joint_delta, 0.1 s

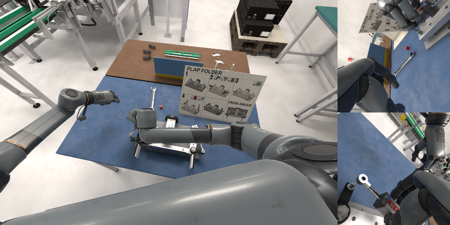R joints 30 24 -71 101 4 -62 34, 475 68 111, 18 -17 -97, 68 73 0, 20, tips 17 28 123, 25 65 125, 6 64 124, -13 42 57. L joints 32 52 -50 67 -58 37 64, 629 200 135, 49 -7 -87, -6 99 -11, 18, tips 17 -22 124, 26 -70 125, 6 -44 75, -13 -40 66. Torso joints 855. Base. Head -12 58. Camera 118 -15 745, 52 -11 -85, -21 -98 0

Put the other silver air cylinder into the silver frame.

R499502499501494503500485t504529488i499484495m500484493r500499500 L500500500500500500500499t500500500i500500500m500500500r500500500 B500500500
